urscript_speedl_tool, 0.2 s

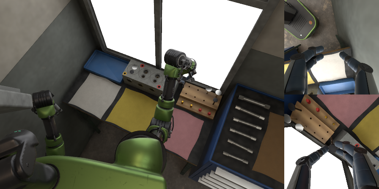R 155 1024 585, 0 100 0, -95 0 -32, 16, tips 0 -16 145, 12 16 146, -12 18 147. L -560 1084 463, 0 100 0, -69 0 72, 40, tips 0 29 146, 12 -28 147, -12 -28 147. Base. Camera 1247, -6 90 44, 100 7 0

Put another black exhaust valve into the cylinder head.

speedl(in_tool([-0.137, 0.157, -0.001, 0.01, 0.01, -0.04]), a=5) # right
rq_move(251) # right
set_thumb([0.000, 0.000, 0.000]) # right
set_index([0.000, 0.000, 0.000]) # right
set_middle([0.000, 0.000, 0.000]) # right
speedl(in_tool([0.000, 0.000, 0.000, 0.00, 0.00, 0.00]), a=5) # left
rq_move(174) # left
set_thumb([0.000, 0.000, 0.000]) # left
set_index([0.000, 0.000, 0.000]) # left
set_middle([0.000, 0.000, 0.000]) # left
set_base([0.000, 0.000, 0.00])
